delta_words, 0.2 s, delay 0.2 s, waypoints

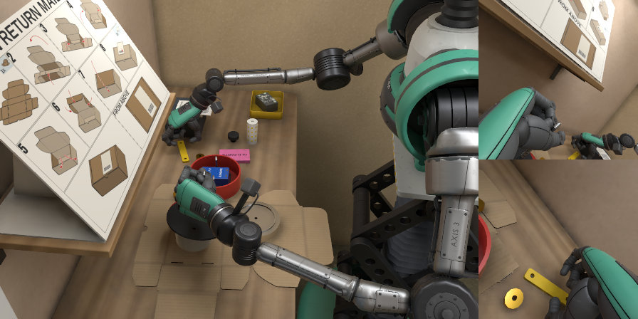R -166 812 1085, -1 100 0, -96 -1 -28, 22, tips 16 21 107, 17 73 107, 6 44 74, -10 40 66, -22 39 59. L -85 614 735, -1 17 98, 97 25 -3, 0, tips 9 -38 125, 20 -38 72, 6 -37 71, -9 -37 59, -22 -38 55. Base. Camera 839, 0 62 78, 100 0 0

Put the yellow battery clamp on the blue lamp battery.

R left 2 down 29 tipaway 0 close 8t501504499i501494500m500500500r500500500l500500500 L right 0 tipaway 0t500479493i501503500m501504499r500500500l500500500 B500500500
